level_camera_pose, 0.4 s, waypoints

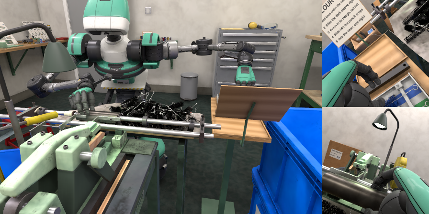R -269 327 709, 30 71 -64, -16 -62 -77, 42, tips 15 20 124, 24 73 125, 7 79 125, -10 41 61, -21 40 55. L 337 323 870, -1 100 2, 23 -2 97, 26, tips 15 -27 124, 24 -68 125, 7 -68 125, -10 -41 61, -21 -39 56. Base. Camera 1092, 0 39 92, 100 1 0
R433582427530571436484438423042t500500500i500500500m500500500r500500500l500500500 L584581467499600502523498597026t500500500i500500500m500500500r500500500l500500500 B500500500

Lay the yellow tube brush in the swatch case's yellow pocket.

R432582427530572437484439422027t501506499i500498499m500497500r500499501 L581582460499600502524498597027t500499500m500501500r500500505l500500502
